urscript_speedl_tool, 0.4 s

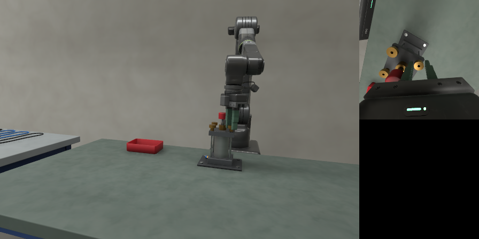R 201 134 823, 0 100 0, 31 0 -95, 30. Base. Camera 300, 0 14 99, 100 -3 0

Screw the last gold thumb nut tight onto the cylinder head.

speedl(in_tool([0.000, 0.000, 0.001, 0.01, 0.00, -1.43]), a=5)
rq_move(254)
set_base([0.000, 0.000, 0.000])
